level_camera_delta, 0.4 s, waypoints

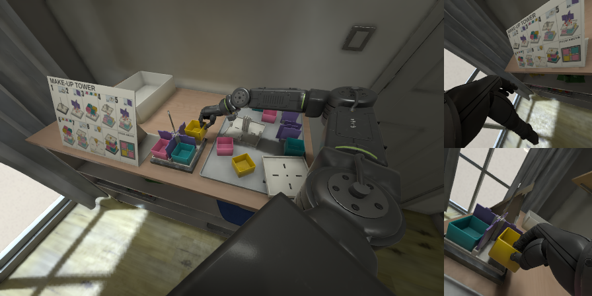R -74 415 478, -33 94 -9, -91 -29 31, 0, tips 13 34 103, 20 44 105, 5 42 105, -8 36 47, -18 35 43. L -485 280 115, 0 100 0, 61 0 -79, 81, tips 13 10 103, 18 -89 104, 3 -90 105, -11 -90 102, -24 -88 86. Base. Head -38 49. Camera 527, 0 76 66, 100 0 0

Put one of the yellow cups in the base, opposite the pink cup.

R493502496501495505500t505537473i494477486m498478485r500499500l500500500 L500500500500500500500 B500500500 E500500
